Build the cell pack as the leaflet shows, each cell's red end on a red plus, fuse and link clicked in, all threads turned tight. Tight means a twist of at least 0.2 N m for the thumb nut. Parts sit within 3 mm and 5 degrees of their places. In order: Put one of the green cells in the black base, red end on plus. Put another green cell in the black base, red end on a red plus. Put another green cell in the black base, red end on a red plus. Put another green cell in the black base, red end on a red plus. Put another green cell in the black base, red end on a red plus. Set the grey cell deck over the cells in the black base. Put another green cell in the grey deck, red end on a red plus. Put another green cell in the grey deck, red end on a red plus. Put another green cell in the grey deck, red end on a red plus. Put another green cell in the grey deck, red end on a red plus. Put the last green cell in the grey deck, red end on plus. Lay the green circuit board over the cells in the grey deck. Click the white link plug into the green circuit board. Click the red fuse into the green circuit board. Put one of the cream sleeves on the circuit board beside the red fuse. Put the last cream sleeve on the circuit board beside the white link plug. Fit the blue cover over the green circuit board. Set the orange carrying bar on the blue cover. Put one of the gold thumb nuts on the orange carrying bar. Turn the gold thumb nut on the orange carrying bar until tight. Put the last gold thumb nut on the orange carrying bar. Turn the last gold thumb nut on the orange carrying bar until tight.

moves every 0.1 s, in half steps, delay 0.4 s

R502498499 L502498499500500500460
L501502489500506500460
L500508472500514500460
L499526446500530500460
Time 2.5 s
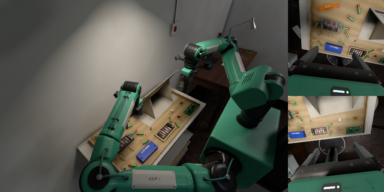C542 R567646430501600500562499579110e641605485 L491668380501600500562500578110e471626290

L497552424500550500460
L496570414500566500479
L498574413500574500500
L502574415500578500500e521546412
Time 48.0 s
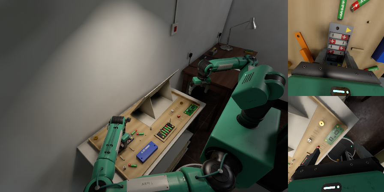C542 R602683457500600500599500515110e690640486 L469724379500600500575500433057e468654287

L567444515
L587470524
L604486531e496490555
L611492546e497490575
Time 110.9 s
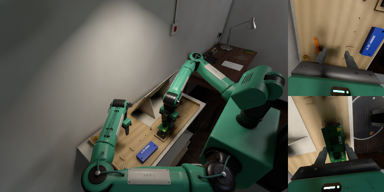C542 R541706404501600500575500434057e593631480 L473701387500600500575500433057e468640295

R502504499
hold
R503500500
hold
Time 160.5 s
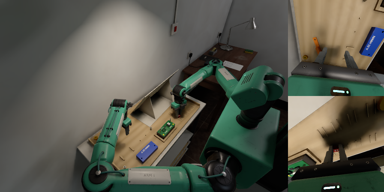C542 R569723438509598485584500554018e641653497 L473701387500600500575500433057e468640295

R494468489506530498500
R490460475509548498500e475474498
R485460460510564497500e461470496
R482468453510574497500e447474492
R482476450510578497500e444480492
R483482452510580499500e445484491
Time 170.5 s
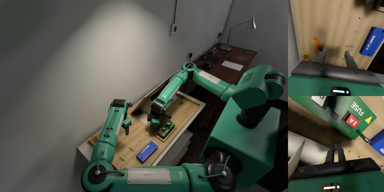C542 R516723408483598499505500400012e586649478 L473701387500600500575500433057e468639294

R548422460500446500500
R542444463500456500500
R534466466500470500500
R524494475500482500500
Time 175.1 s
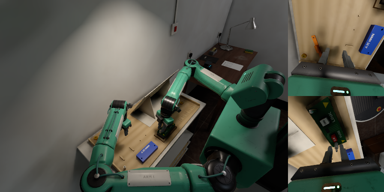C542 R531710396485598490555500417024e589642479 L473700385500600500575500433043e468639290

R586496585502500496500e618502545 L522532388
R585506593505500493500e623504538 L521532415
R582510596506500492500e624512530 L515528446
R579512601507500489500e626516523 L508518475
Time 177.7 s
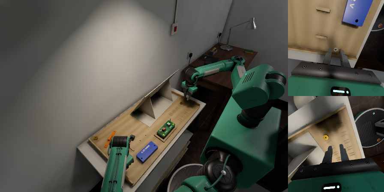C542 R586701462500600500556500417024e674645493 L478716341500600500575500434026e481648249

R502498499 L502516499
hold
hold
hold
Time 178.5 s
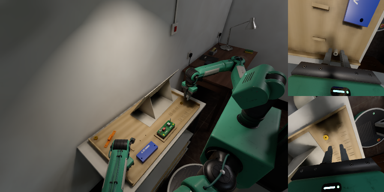C542 R585701462500600500556500417024e674645493 L478723341500600500575500434026e480650250

hold
hold
hold
L515484511
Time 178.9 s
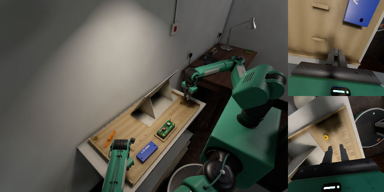C542 R585701462500600500556500417024e674645493 L478723341500600500575500434012e480650250

L530468527
L555456550
L575454571e464476582
L585454583e461470606
L591454588e462472617
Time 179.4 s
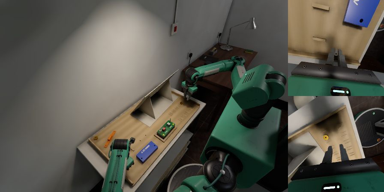C542 R585701462500600500556500417024e674645493 L478722342500600500575500434012e480650251

L593456589e469474625
L590458589e477472629
L588460590e486472634
L588462590500502500500e497472640
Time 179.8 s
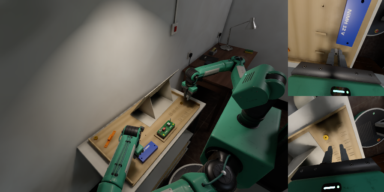C542 R585701462500600500556500417024e674645493 L492713356500600500575500434012e473646266

L590468592e508474644
L590472592e517474636
L590480592
L591488591
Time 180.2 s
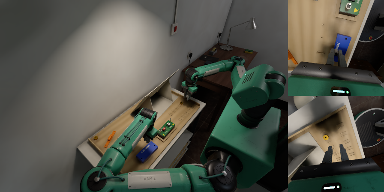C542 R585701462500600500556500417024e674645493 L509705373500600500575500434012e468639294

L593496589503502500500
L586504582e549498612
L567510564
L543512542
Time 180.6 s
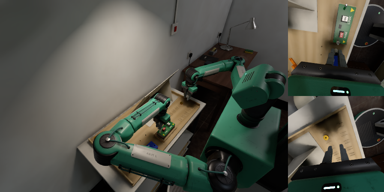C542 R586701462500600500556500417024e674645493 L528699392500600499575500434012e472634324

L521508519
L505504503502500499500
hold
hold
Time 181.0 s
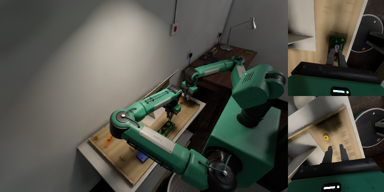C542 R586701462500600500556500417024e674645493 L548699413499600499574500433012e482633349

hold
hold
hold
L499498496
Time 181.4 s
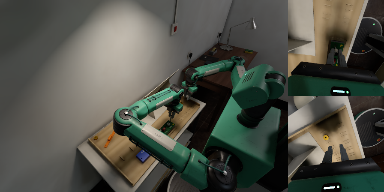C542 R586701462500600500556500417024e674645493 L551700415500600500574500433012e484635352

hold
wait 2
L500500500
L501504502
L501508502
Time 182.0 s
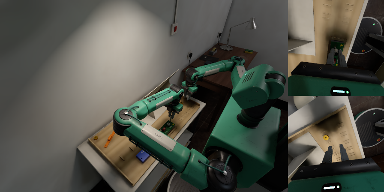C542 R586701462500600500556500417024e674645493 L550700415500600500574500433012e484634352

L500508500
L502510499
L500510497
L500510497
L500512497
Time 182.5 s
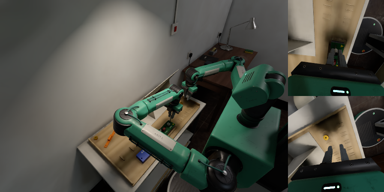C542 R586701462500600500556500417024e674645493 L550702416500600500574500433012e484635352

L500512497
L500504497
hold
hold
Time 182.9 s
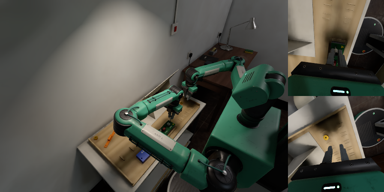C542 R586701462500600500556500417024e674645493 L550704416500600500574500433012e484636353

L502512499
L502528499
L500536497
L500532497
L500520497
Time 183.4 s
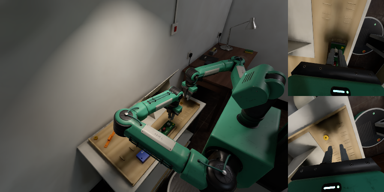C542 R586701462500600500556500417024e674645493 L550705416500600500574500433012e484637353

hold
hold
hold
L500498497500500500512
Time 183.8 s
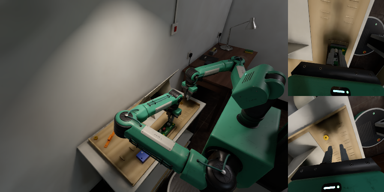C542 R586701462500600500556500417024e674645493 L550712416500600500574500433012e484641353

hold
hold
hold
hold
hold
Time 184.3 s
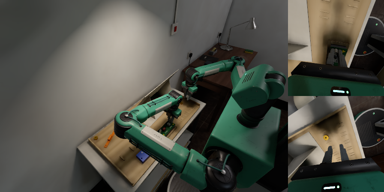C542 R586701462500600500556500417024e674645493 L550713416500600500574500433016e484642353

L500472497500500500540e502480499
L500442497500496500540e499466493
L496408493501482502540e501444486
L493390485500464500521e497438474
L489386478502440499500e497432466
L483400467502424499500e494436455
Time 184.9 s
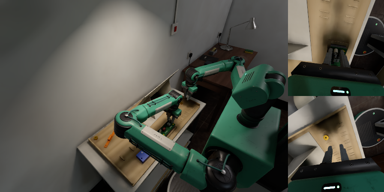C542 R586701462500600500556500417024e674645493 L550711416500600499574500433028e484640353

L473428455500418500500e488448445
L463456443500416500500e481460433
L459484435500414500500e477472425
L459506432500416500500
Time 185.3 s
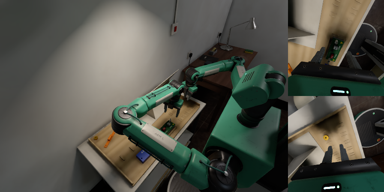C542 R586701462500600500556500417024e674645493 L549690414500600500589500455071e483627348

L461522434500414500500
L464528439502414499500
L468538443500414500500e484502440
L472546445500414500500e488504448
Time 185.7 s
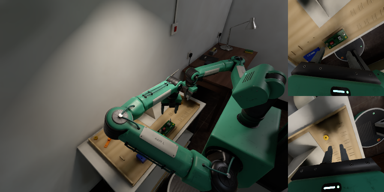C542 R586701462500600500556500417024e674645493 L542679403500600500599500515071e480618334

L472548448500414500500e488508448
L469548450500414500500e485512445
L461544450500414500500e487516441
L454542447500414500500e488520432
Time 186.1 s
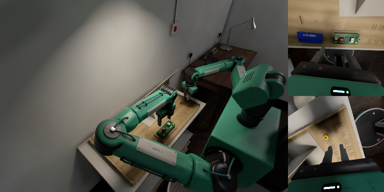C542 R586701462500600500556500417024e674645493 L534686390500600500571500570071e476617319

L448538447501416502500e488520424
L442538446501414502500e492526421
L439546449500416500500e494530424
L443558454500420500500e495536434
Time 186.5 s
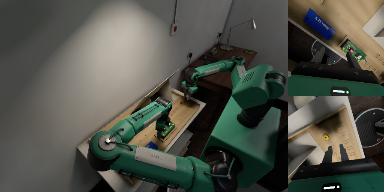C542 R586701462500600500556500417024e674645493 L527696380500600500515500599071e473619307

L462560467501440502500e496536464
L482554481501460502500e494530487
L495532494500480500500
L499512498500492500500
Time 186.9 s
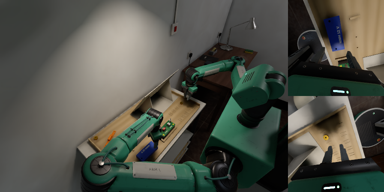C542 R586701462500600500556500417024e674645493 L515705369500600500454500589071e471625291

hold
hold
hold
hold
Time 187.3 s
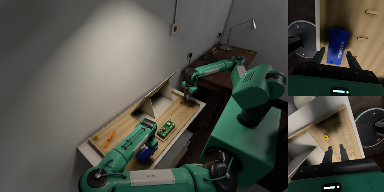C542 R585701462500600500556500417024e674645493 L510716364500600500428501569071e470631286

hold
L503498500
hold
L502498499
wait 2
L500512497
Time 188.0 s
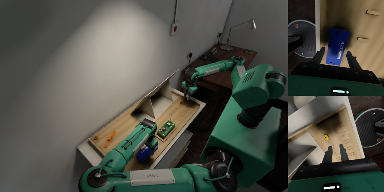C542 R586701462500600500556500417024e674645493 L510716364500600500428500569071e470631286

L500526497500502500500
L499532498
L499528498500502500500
L502518499
hold
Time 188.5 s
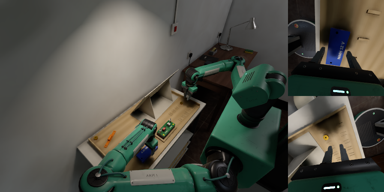C542 R586701462500600500556500417024e674645493 L510718364500600500428500569071e470631286

hold
hold
L500498497500500500482
hold
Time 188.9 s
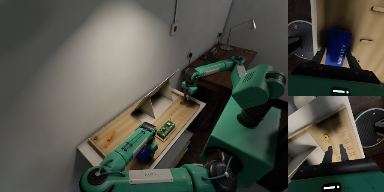C542 R585701462500600500556500417024e674645493 L510723364500600500429501570071e469635288

hold
hold
L502498499501500502493
L502498499501500502504
hold
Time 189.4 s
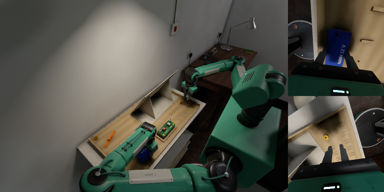C542 R586701462500600500556500417024e674645493 L510723364500600500429501570057e469635288

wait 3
L502480499500516500500
L501458502500536500500
L506440508500556500500e507464499
L512436514499572498500e509464514
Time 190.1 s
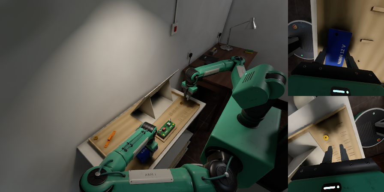C542 R586701462500600500556500417024e674645493 L510723364500600500429500570057e469635287

L518440524497582500500e505468527
L524452532498584501500e502476540
L529468541500586500500e501482554
L530482545500586500500e499490558
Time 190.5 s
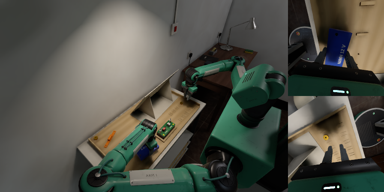C542 R585701462500600500556500417024e674645493 L510716365500600500447500585057e470631287

L530488548500586500500e500496562
L530486545500586500500e503502563
L526482544500586500500e504498554
L523478543500586500500e504496549
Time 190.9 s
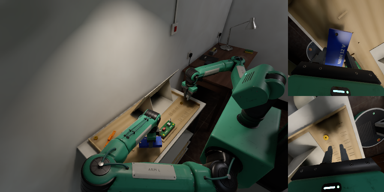C542 R586701462500600500556500417024e674645493 L515706372500600500506500600057e471625294

L522474542500584500500e506498547
L522474542500586500500e507502549
L525478542500586500500e508502550
L531484544500586500500e510504556
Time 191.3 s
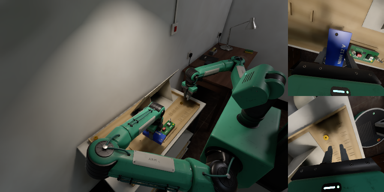C542 R586701462500600500556500417024e674645493 L520703382500600500564500577057e472624307

L536492546500586500500e513508562
L538498546500584500500
L544502549500582500500
L547506550500580500500
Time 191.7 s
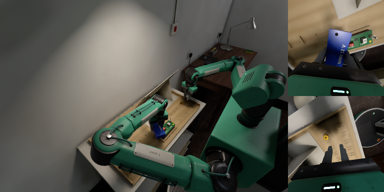C542 R586701462500600500556500417024e674645493 L525698392500600500597500525057e473623317

L539512540500564500500
L526516528501544502500e515514543
L514512514501524502500e509506524
Le504500507
